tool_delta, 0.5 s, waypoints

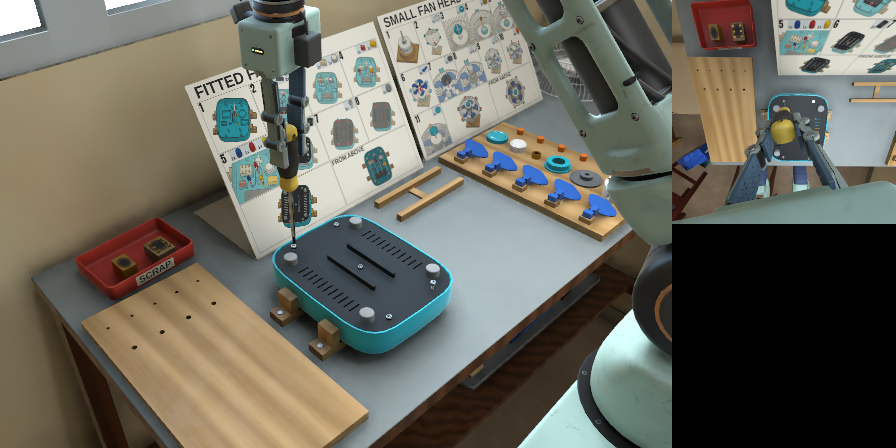R -72 444 788, 0 100 0, 53 0 85, 31. Base. Camera 1469, -1 59 81, 100 1 0

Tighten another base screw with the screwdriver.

R500502499499500367491 B500500500
